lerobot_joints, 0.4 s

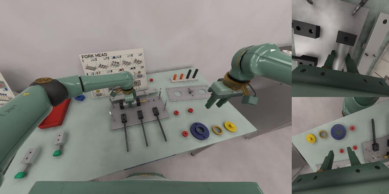R joints 91 67 -81 122 130 -116 86, 390 -298 210, 0 0 -100, -15 99 0, 43. L joints 82 19 -99 71 109 -88 5, 529 107 33, -2 1 -100, 97 24 -1, 33. Torso joints 371. Base. Head 0 49. Camera 133 0 555, 66 0 -75, 0 -100 0
{"right_j1.pos": 90.9, "right_j2.pos": 67.1, "right_j3.pos": -81.2, "right_j4.pos": 122.5, "right_j5.pos": 130.0, "right_j6.pos": -116.4, "right_j7.pos": 85.7, "right_grip.pos": 39, "left_j1.pos": 82.3, "left_j2.pos": 18.5, "left_j3.pos": -99.2, "left_j4.pos": 71.3, "left_j5.pos": 108.5, "left_j6.pos": -88.5, "left_j7.pos": 4.9, "left_grip.pos": 30, "t1.pos": 370.9, "forward.pos": 0.0, "left.pos": 0.0, "turn_left.pos": 0.0, "pan.pos": 0.1, "tilt.pos": 48.8}

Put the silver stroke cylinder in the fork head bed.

{"right_j1.pos": 90.9, "right_j2.pos": 67.1, "right_j3.pos": -81.2, "right_j4.pos": 122.4, "right_j5.pos": 130.0, "right_j6.pos": -116.4, "right_j7.pos": 85.7, "right_grip.pos": 39, "left_j1.pos": 82.0, "left_j2.pos": 18.6, "left_j3.pos": -99.3, "left_j4.pos": 71.5, "left_j5.pos": 107.8, "left_j6.pos": -87.9, "left_j7.pos": 4.9, "left_grip.pos": 43, "t1.pos": 370.8, "forward.pos": 0.0, "left.pos": 0.1, "turn_left.pos": 0.0, "pan.pos": 0.2, "tilt.pos": 48.8}
